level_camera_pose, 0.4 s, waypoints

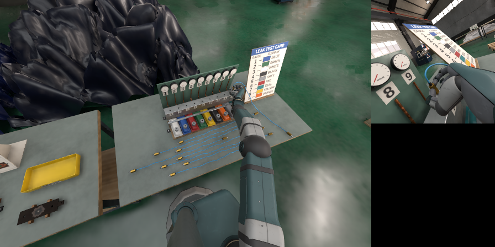R 336 650 676, -39 30 87, 89 -9 44, 1, tips 17 37 105, 20 60 107, 6 45 63. Base. Head 70 60. Camera 1565, 0 87 50, 100 0 0
R584662419461530587589491544001t500500500i500500500m500500500 B500500500 E500500

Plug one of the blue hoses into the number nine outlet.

R584663419461530587590491543000t503511495i500489494m500500498
